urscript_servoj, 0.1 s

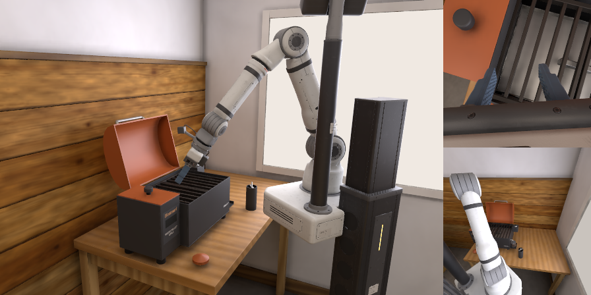R joints -74 19 124 -52 11 66, 236 502 258, 28 44 -85, 84 -54 -1, 57. Torso joints 503. Base. Camera -799 897 631, 86 -46 -23, -47 -88 2
servoj([-1.2967, 0.3265, 2.1629, -0.9000, 0.1914, 1.1544])
rq_move(123)
set_torso([0.503])
set_base([0.000, 0.000, 0.0000])

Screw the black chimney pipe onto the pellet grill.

servoj([-1.2336, 0.2979, 2.2042, -0.4747, 0.1568, 0.6040])
set_base([0.000, 0.000, 0.0001])
